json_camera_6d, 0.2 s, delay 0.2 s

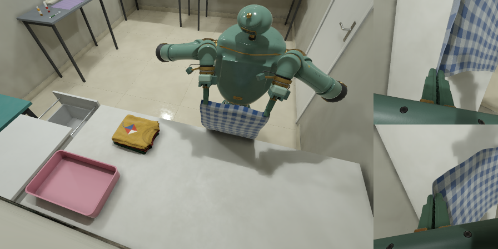R 86 -104 863, 1 94 34, 27 -33 90, 2. L 334 -47 802, -26 88 40, 29 -33 90, 2. Base. Camera 964, -3 -62 -78
{"right": {"position": [0.086, -0.104, 0.863], "rotation": [-0.962, -0.087, 0.259, 0.273, -0.330, 0.903], "gripper": 0.002}, "left": {"position": [0.334, -0.047, 0.802], "rotation": [-0.922, -0.347, 0.170, 0.289, -0.327, 0.900], "gripper": 0.002}, "base": [0.000, 0.000, 0.000]}

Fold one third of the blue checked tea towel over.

{"right": {"position": [0.075, -0.066, 0.852], "rotation": [-0.965, -0.084, 0.250, 0.264, -0.272, 0.925], "gripper": 0.000}, "left": {"position": [0.323, -0.008, 0.793], "rotation": [-0.920, -0.349, 0.180, 0.282, -0.268, 0.922], "gripper": 0.000}, "base": [0.000, 0.000, 0.000]}
